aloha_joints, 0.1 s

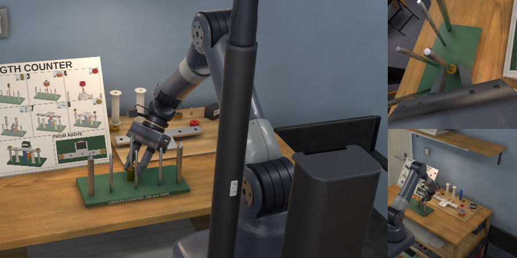R joints -7 51 82 36 68 -133, 479 175 902, -30 51 -81, 86 50 0, 32. Torso joints 525. Base. Camera -951 588 1805, 82 -33 -46, -35 -94 6
[-0.124, 0.887, 1.435, 0.631, 1.180, -2.327, 0.29, 0.525, 0.000, 0.000, 0.000]

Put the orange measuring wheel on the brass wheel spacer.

[-0.125, 0.872, 1.431, 0.625, 1.195, -2.314, 0.29, 0.526, 0.000, 0.000, 0.000]
